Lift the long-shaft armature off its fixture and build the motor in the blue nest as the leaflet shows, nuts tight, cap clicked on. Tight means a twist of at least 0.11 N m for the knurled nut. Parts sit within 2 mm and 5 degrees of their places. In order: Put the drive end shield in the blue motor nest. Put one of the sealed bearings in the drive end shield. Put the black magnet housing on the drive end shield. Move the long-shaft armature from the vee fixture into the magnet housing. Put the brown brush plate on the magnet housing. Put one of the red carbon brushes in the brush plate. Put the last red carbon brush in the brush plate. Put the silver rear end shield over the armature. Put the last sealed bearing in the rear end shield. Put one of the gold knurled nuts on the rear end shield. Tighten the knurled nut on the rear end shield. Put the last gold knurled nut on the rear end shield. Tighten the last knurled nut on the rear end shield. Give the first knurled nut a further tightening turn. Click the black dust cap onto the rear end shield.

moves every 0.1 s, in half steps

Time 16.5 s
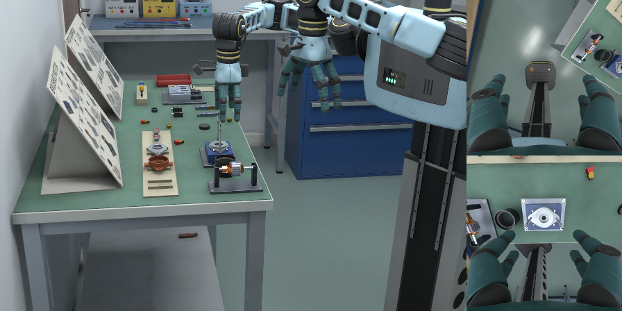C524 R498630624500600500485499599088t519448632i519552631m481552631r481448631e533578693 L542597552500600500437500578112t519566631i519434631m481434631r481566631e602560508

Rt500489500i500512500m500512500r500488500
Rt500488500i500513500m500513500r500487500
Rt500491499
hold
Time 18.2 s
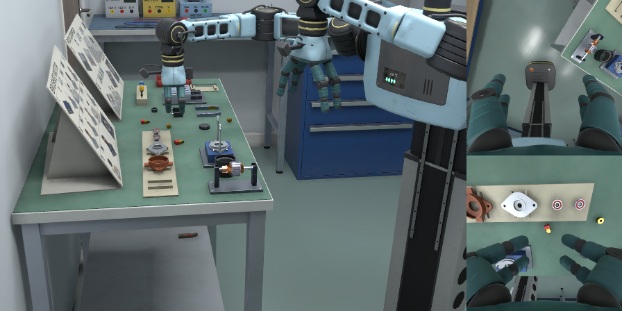C524 R459641647502600499486501599039t519473611i519529614m481529614r481471614e526585686 L542597552500600500437500578112t519566631i519434631m481434631r481566631e602560508

R434608545t500503497i500492493m500492493r500508493
R459586528t500503499i500497497m500493496r500506496
R480564515t500502499i500497498m500497498r500503498
R495540504502502504500t500501500i500499500m500500499r500500499
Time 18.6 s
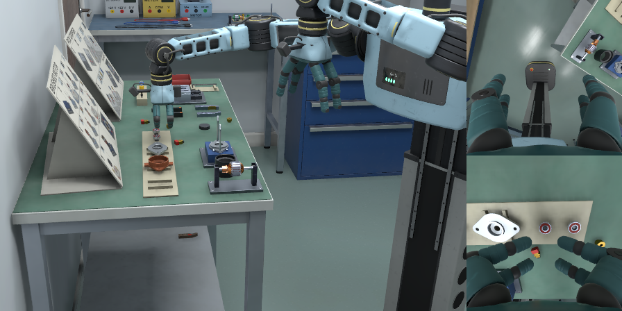C524 R452654651501600500486500599030t519478609i519524609m481523609r481477609e523590680 L542597552500600500437500578112t519566631i519434631m481434631r481566631e602560508

R501524502t500502499i500497499m500499499r500502499
Rt500500501i500499500m500499500r500501500
R502506499t500501499i500498499m500497499r500503499
Rt500501499i500498499
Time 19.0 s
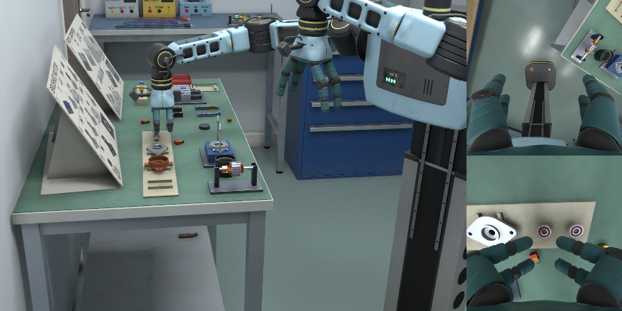C524 R452657651501600500487500599028t519478609i519522609m481522609r481478609e523591680 L542597552500600500437500578112t519566631i519434631m481434631r481566631e602560508

Rt500501500i500499500m500499500r500501500
Rt500500501r500500501
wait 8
R504508500
R503520501
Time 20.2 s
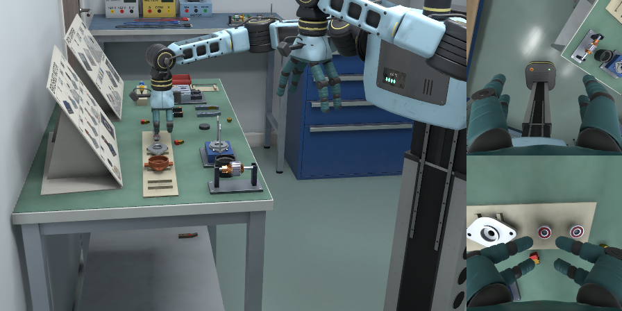C524 R452658651500600500487500599027t519479609i519522609m481521609r481479609e523591680 L542597552500600500437500578112t519566631i519434631m481434631r481566631e602560508

R503526501
R503526501
R504518500
R504512500
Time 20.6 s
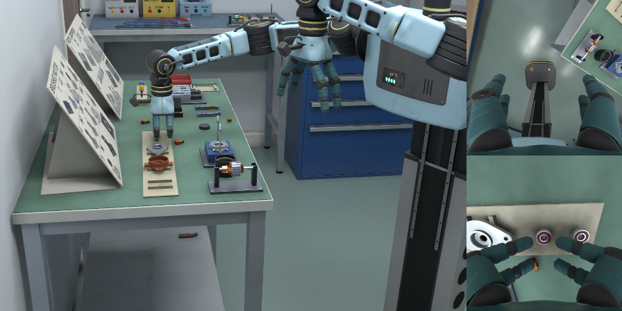C524 R452662651501600500487500599027t519479609i519522609m481521609r481479609e522593679 L542597552500600500437500578112t519566631i519434631m481434631r481566631e602560508

hold
hold
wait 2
Rt500505500i500490500m500495500r500505500
hold
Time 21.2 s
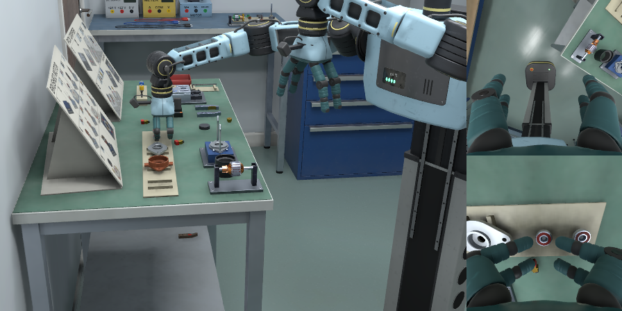C524 R452662651500600500487500599024t519480609i519520609m481521609r481479609e522593679 L542597552500600500437500578112t519566631i519434631m481434631r481566631e602560508

Rt500505500i500495500r500505500
Rt500505500i500496500m500495501r500505500
Rt500505500i500499500r500505500
Rt500500499m500499500r500501500
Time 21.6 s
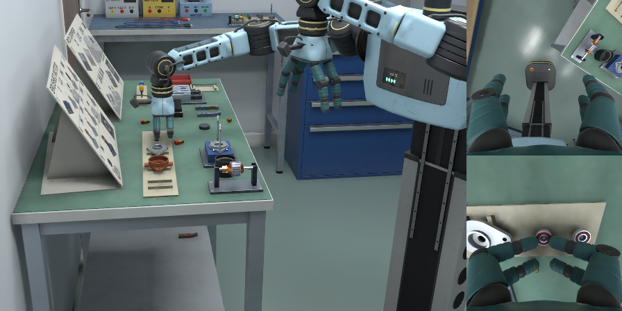C524 R452662651500600500487500599011t519486609i519514609m481515609r481486609e522593679 L542597552500600500437500578112t519566631i519434631m481434631r481566631e602560508

Rt500502498i500496497m500497497r500503497
Ri500495497r500503497
R502492499t500505498i500493497m500495497r500505497
R502478499i500493496r500505498
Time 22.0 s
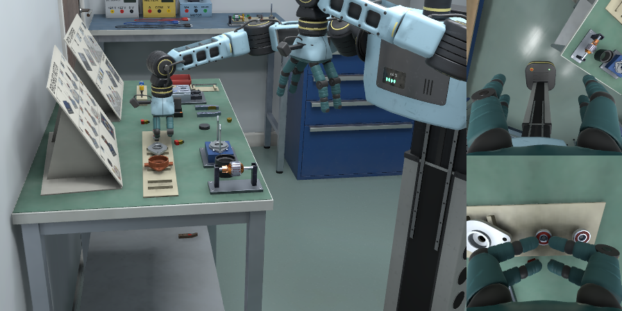C524 R452662651500600500487500599011t519486609i519513609m481511606r481490607e522593679 L542597552500600500437500578112t519566631i519434631m481434631r481566631e602560508

R502466499t500505497i500492495m500496498r500504498
R504458498t500504498i500493496m500499500r500501500
R504462500
R504472500i500494496m500501501r500498501
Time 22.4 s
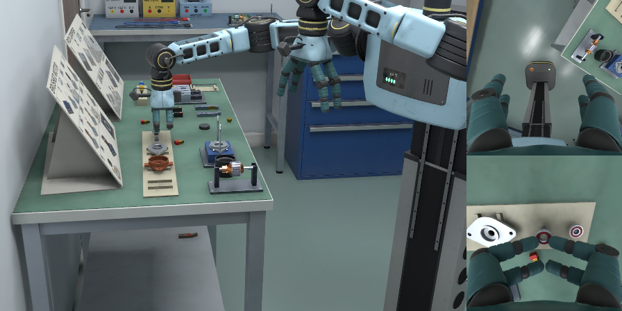C524 R452656651500600500487500599011t519486609i519513610m481509606r481492606e523591680 L542597552500600500437500578112t519566631i519434631m481434631r481566631e602560508

R504482500t500503498i500494497m500502501r500498501
Ri500495497
hold
Rm500501501r500499501
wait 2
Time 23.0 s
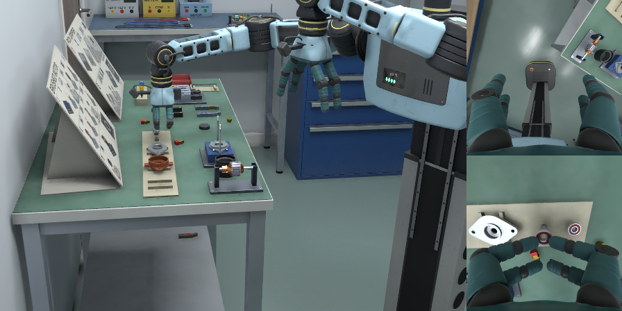C524 R452655651500600500487500599011t519486609i519513610m481511607r481490607e523591680 L542597552500600500437500578112t519566631i519434631m481434631r481566631e602560508

R504480498
R507462497
R526434485500508500500
R549414471500518500500
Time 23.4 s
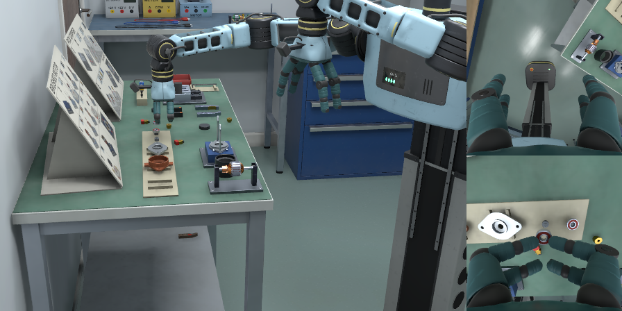C524 R454649650500600500489500599011t519486609i519513610m481511607r481490607e523589681 L542597552500600500437500578112t519566631i519434631m481434631r481566631e602560508

R572394455500526500500
R591386443500532500500i500494496m500499499r500501499
R608396432501538497500t500504498i500493496m500498499r500502499
R624416423500544496500i500492495m500498498r500502498
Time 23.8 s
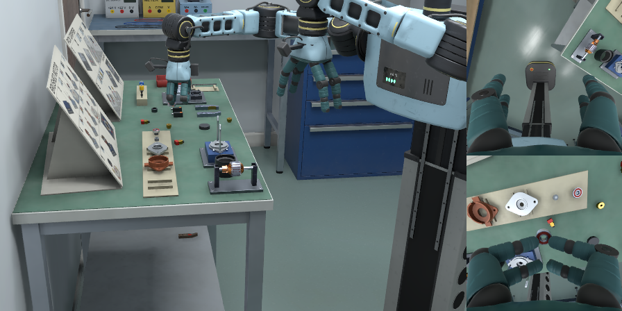C524 R467633641499600501506499600011t519486609i519513610m481510607r481491607e528583687 L542597552500600500437500578112t519566631i519434631m481434631r481566631e602560508

R633446415500550496500t500505497m500497498r500503498
R641470411500552496500i500491494
R634488416500548496500i500492494
R617496428500542496500i500492495
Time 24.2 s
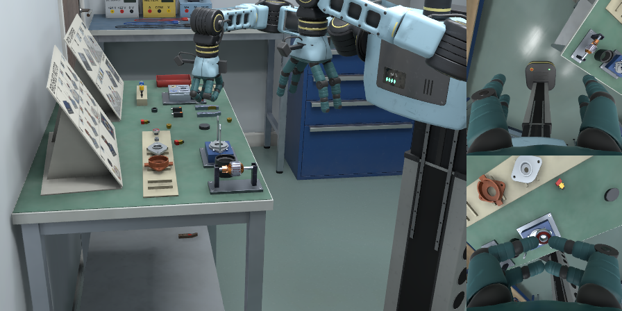C524 R487628628500600501532499595011t519486609i519513610m481508605r481493605e531579690 L542597552500600500437500578112t519566631i519434631m481434631r481566631e602560508

R590498446498532496500m500501501r500499501
R564500461498524496500i500493495
R542500476t500504497
R528502484498510496500t500504498i500494496m500502501r500498501
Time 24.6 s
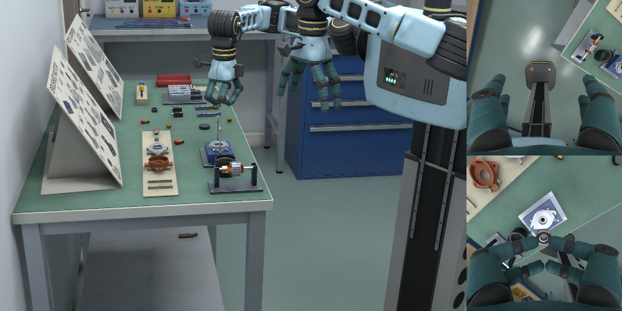C524 R497628622501600501543499590011t519486609i519513610m481509606r481492606e530580690 L542597552500600500437500578112t519566631i519434631m481434631r481566631e602560508

R516514491t500502499i500496497m500503502r500497502
R509528496m500503502r500497502
R506548498
R504564498
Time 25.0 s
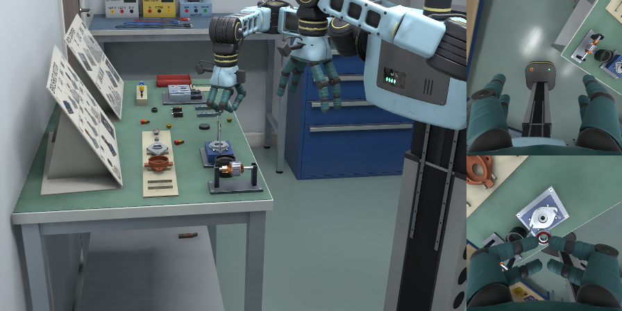C524 R498633622502600501545498589011t519486610i519513610m481512608r481489608e530580690 L542597552500600500437500578112t519566631i519434631m481434631r481566631e602560508

R504574498t500503498i500495497
R503578501t500504498m500499499r500501499
R503576501t500504497i500494496m500498498r500502498
R504574500t500505497i500493496m500497498r500503498
